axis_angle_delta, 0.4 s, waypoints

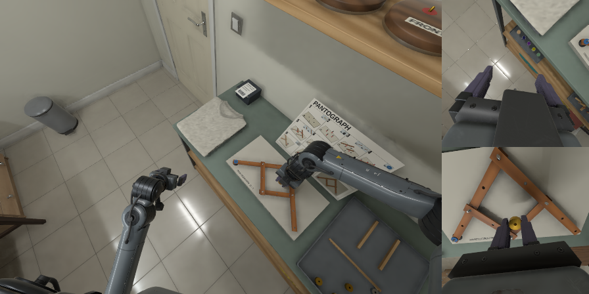R 464 -217 103, 0 0 -100, -56 -83 0, 26. L 369 261 158, 47 2 -88, 1 -100 -2, 94. Base. Camera 220 14 860, 42 10 -90, 23 -97 0

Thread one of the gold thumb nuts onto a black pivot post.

right position: 6.3 6.0 0.1; rotation: 0.00 -0.02 1.00 17.0; gripper: 0.0
left position: 0.0 0.0 -0.1; rotation: -0.11 0.99 0.09 0.7
base: 0.0 0.0 0.0
